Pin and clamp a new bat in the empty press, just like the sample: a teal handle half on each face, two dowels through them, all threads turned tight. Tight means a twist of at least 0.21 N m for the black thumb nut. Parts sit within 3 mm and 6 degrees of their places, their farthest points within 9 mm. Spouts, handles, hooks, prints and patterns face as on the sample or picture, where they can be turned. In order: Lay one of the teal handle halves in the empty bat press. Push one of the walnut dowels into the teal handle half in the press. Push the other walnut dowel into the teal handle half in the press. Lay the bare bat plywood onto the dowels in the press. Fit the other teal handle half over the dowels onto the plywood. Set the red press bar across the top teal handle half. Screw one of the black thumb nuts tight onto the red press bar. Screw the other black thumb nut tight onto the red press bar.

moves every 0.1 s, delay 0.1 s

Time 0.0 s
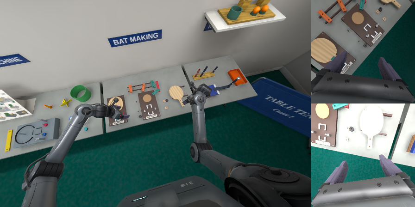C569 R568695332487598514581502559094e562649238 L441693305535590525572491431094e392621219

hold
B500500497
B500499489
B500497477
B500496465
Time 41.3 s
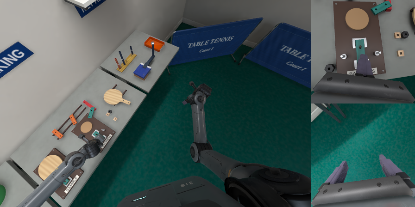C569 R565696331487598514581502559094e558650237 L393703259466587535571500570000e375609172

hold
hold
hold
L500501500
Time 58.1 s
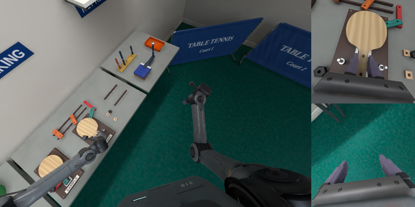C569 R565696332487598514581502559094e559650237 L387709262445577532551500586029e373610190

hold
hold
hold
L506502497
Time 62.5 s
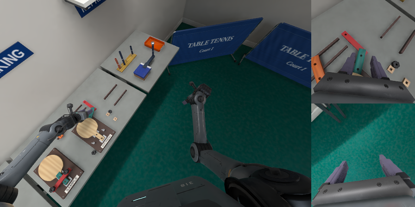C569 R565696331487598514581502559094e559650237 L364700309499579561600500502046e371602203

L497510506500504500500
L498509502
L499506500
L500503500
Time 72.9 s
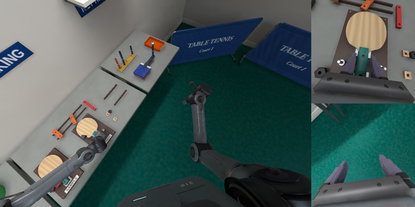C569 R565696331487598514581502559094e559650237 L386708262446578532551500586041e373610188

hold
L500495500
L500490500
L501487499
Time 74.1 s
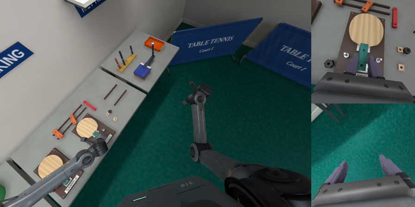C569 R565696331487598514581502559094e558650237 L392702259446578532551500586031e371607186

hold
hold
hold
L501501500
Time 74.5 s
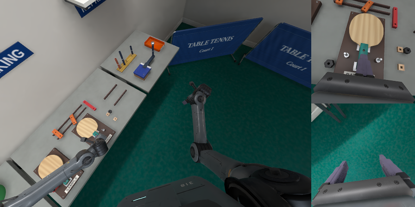C569 R565696331487598514581502559094e559650237 L392702259446578532551500586000e371607186

L501503501
L501504501
L501505501
L500505500
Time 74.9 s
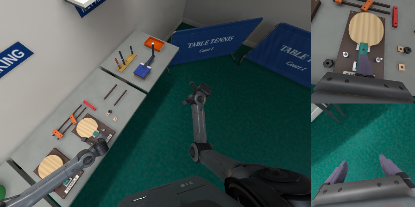C569 R565696331487598514581502559094e558650237 L392703259446578532551500586000e372607187

L499505500
L499505500
L500506500
L500500500
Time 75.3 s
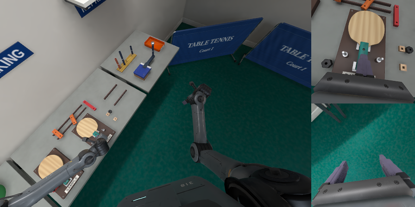C569 R565696331487598514581502559094e559650237 L392705259446578532551500586000e372608188

hold
hold
hold
hold
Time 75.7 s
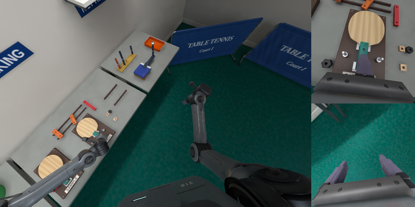C569 R565696331487598514581502559094e558650237 L392705259446578532551500586000e372608188

hold
L501503499
L502505498
L502505498
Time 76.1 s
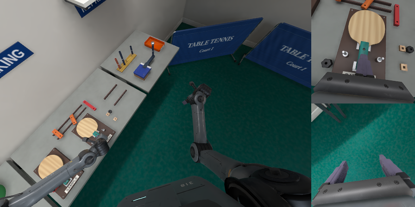C569 R565696331487598514581502559094e559650237 L392705259446578532551500586000e372608188

L501505499
hold
L501505499
hold
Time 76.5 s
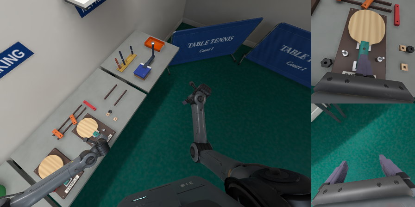C569 R565697331487598514581502559094e559650237 L392706259446578532551500586000e372608189

hold
hold
hold
L501506499
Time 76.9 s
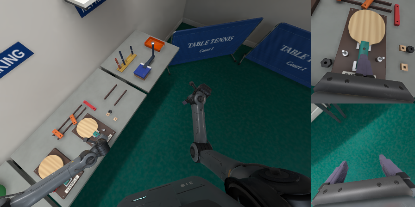C569 R565697331487598514581502559094e559650237 L392706259446577532551500586000e372608189

L501507499
hold
hold
L500504499
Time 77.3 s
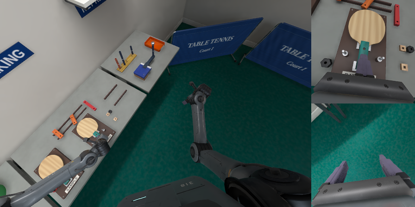C569 R565697331487598514581502559094e559650237 L392706259446577532551500586000e372608189

L500502500499501499540
L500499500
L500496500
L500493500
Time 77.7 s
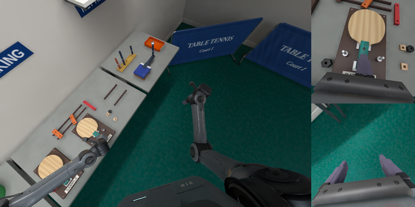C569 R565696331487598514581502559094e558650237 L392705259446578532552500586000e372608188

L500493500
L500496500
hold
hold
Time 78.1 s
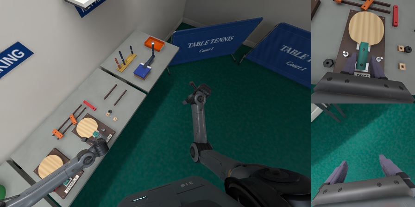C569 R565696331487598514581502559094e559650237 L392703259447578532551500586040e372607187

hold
hold
L500498500
L499496500
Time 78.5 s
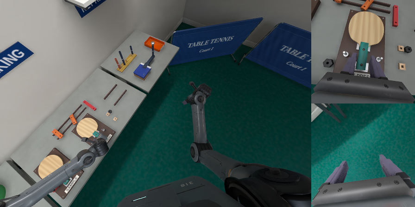C569 R565696331487598514581502559094e559650237 L392703259446578532551500586040e372607187

L498492502
L497488506
L492485514
L487484523
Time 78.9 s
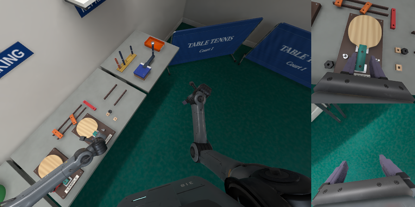C569 R565696331487598514581502559094e558650237 L391699261447578532552500586040e372607185

L481485532
L476488538500501500500
L473491544
L472494547
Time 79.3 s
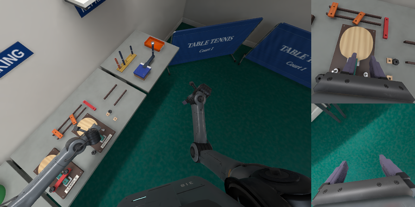C569 R565696331487598514581502559094e558650237 L382693275447578533552500585040e375613183

L472497548
L472499548500501501500
L472500547
L472502547501501500500
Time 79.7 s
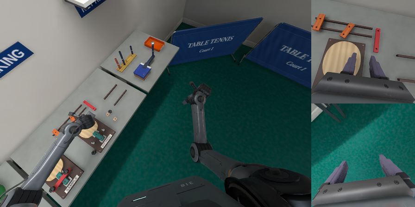C569 R565696331487598514581502559094e559650237 L369692296447578533553501585040e379619196

L472505547
L473509545
L477513540500501500500
L480517534
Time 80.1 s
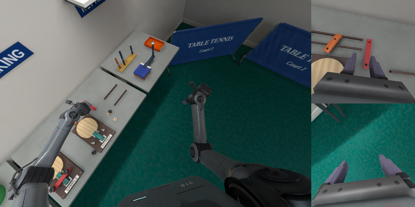C569 R565696331487598514581502559094e559650237 L357695316447578533553500584040e384619213

L485519524
L490520516501501501500
L495518508
L498515503
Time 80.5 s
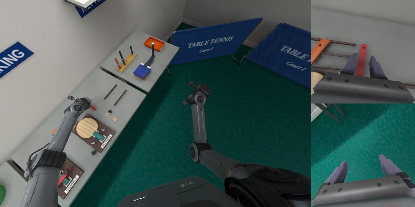C569 R565696331487598514581502559094e559650237 L351704326448578534555500584040e392619228

L499510500
L499505499
L500502500
L500501500
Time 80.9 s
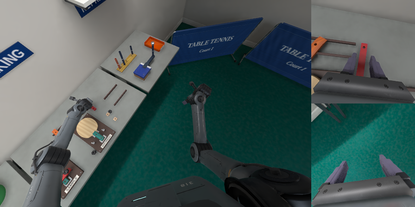C569 R565696331487598514581502559094e558650237 L351707326447578534555500584040e395620231

hold
hold
hold
L500503500
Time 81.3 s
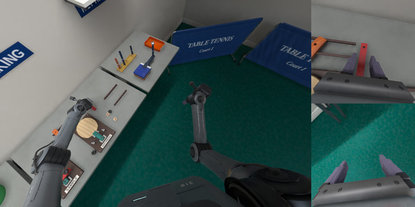C569 R565696331487598514581502559094e558650237 L351707326447578534555500584040e395620231

L500507500
L500510501
L500513501
L500512501
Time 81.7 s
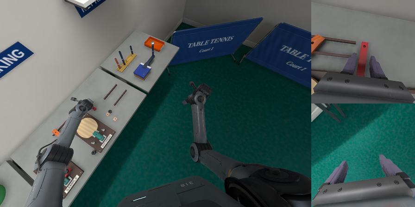C569 R565696331487598514581502559094e558650237 L351711326447578534555500584040e397620232

L500509500
L500506499
hold
L500502500
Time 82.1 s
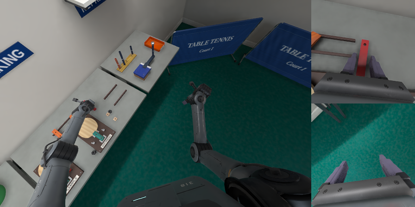C569 R565696331487598514581502559094e558650237 L351714327447578535555500584040e400621236

L500501500500499500460
hold
L500500500500500500500
hold
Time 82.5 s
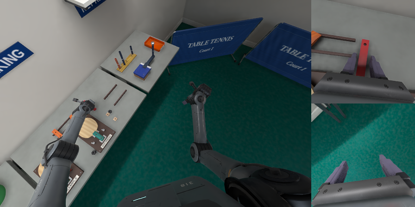C569 R565696331487598514581502559094e558650237 L351715327447578534554500584033e401621236

hold
hold
hold
hold
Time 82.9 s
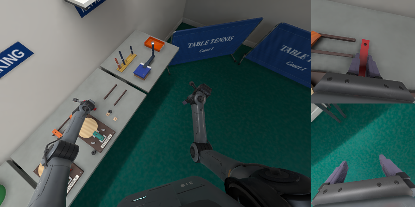C569 R565696331487598514581502559094e558650237 L351715327447578534554500584023e401621236

L500498500
L501496499
L501493497500502500500
L502489495500504500500
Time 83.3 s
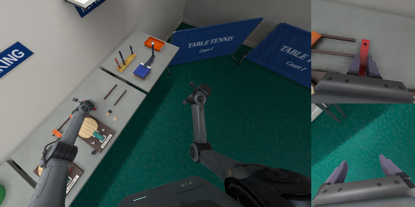C569 R565696331487598514581502559094e558650237 L352714326447578534555500584023e400621235

L505485490500507500500
L509484485500511500500
L512485480500514500500
L515486477500517500500
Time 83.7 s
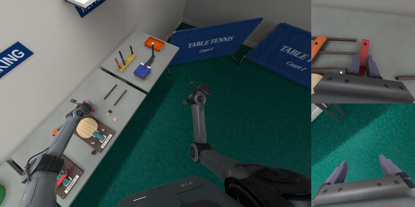C569 R565696331487598514581502559094e558650237 L354707321452578541565500576023e390620223

L516487476500518500500e474488459
L516488474500519499500
L517489474500519499500
L517490474500519500500
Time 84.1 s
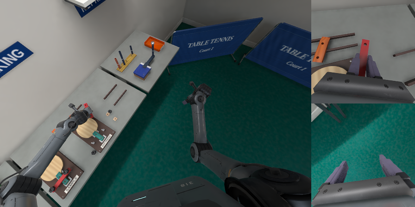C569 R565696331487598514581502559094e559650237 L362701310465578552583500555023e378614206

L518491474500519500500
L517491473500518500500
L516492473500518500500
L517493474500519499500
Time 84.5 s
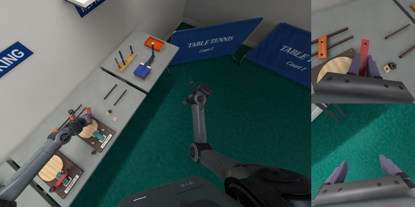C569 R565696331487598514581502559094e559650237 L370697298481578560595500530023e371605193

L517494474500519499500
L517494473500519500500
L517496472500518500500
L517496472500518500500
